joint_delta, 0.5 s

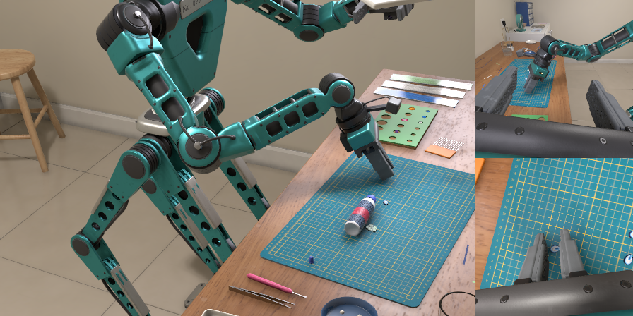R joints 45 19 -41 88 -148 83 21, 584 -103 21, 47 16 -87, 33 -94 0, 20. L joints 35 39 -6 91 -55 86 -68, 465 191 246, 2 -100 -7, -98 -1 -18, 94. Torso joints 97. Camera 950 -1405 830, -42 76 -50, 89 46 -5

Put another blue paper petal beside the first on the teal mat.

R522528535492560511417503 L499500500500500500499500
